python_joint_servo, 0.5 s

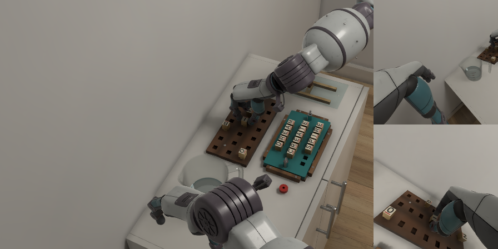R joints 127 28 -94 109 49 -74 77, 765 77 47, 7 2 -100, 98 20 8, 5, tips 22 40 153, 24 76 155, 9 54 93. L joints 90 109 -30 115 101 -71 16, 537 570 308, 0 1 -100, -100 0 0, 119, tips 22 14 152, 30 -130 154, 6 -130 154. Torso joints 278. Camera 138 923 1242, 48 -45 -75, -76 -64 -9
right.servo_j([2.220, 0.483, -1.646, 1.905, 0.862, -1.283, 1.349])
right.gripper.move(0.005)
right.move_thumb(0.022, 0.040, 0.153)
right.move_index(0.024, 0.076, 0.155)
right.move_middle(0.009, 0.054, 0.093)
left.servo_j([1.563, 1.899, -0.531, 2.013, 1.764, -1.236, 0.272])
left.gripper.move(0.119)
left.move_thumb(0.022, 0.014, 0.152)
left.move_index(0.030, -0.130, 0.154)
left.move_middle(0.006, -0.130, 0.154)
torso.move(0.278)

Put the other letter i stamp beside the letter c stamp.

right.servo_j([2.284, 0.454, -1.626, 1.919, 0.913, -1.406, 1.457])
right.gripper.move(0.000)
right.move_thumb(0.022, 0.049, 0.150)
right.move_index(0.025, 0.068, 0.152)
right.move_middle(0.009, 0.053, 0.089)
left.servo_j([1.565, 1.900, -0.529, 2.012, 1.766, -1.238, 0.270])
torso.move(0.277)
